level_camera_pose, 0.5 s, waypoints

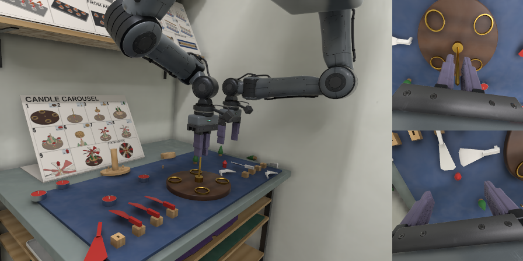R 145 223 1009, 0 100 0, -63 0 -78, 94. L 32 226 800, 0 100 0, -71 0 -71, 17. Base. Camera 1203, 1 19 98, 100 -7 0
R536556502500600500437500422094 L508557450500600500429500429017 B500500500

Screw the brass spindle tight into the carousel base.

L508557450500600500438500421000
